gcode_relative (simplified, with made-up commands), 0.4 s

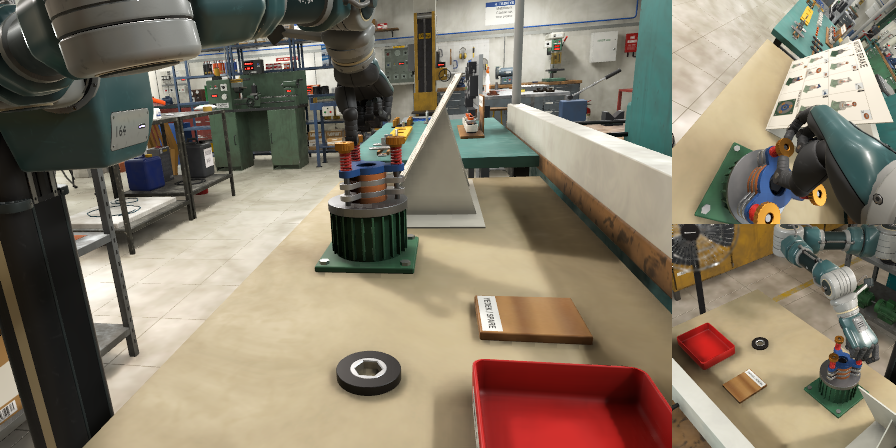R 474 -12 166, -1 0 -100, 24 97 -1, 9, tips 15 30 106, 18 64 107, 6 45 63, -10 42 56, -22 41 51. Base. Camera 484 -772 264, -6 96 -28, 100 5 -7

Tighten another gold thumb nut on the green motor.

G91 G1 X0.1 Y-1.7 Z-0.2 A-0.4 B-0.1 C-22.8 S0.0
M100 (thumb) -0.1 -2.1 1.1
M100 (ring) -0.1 1.3 -0.3
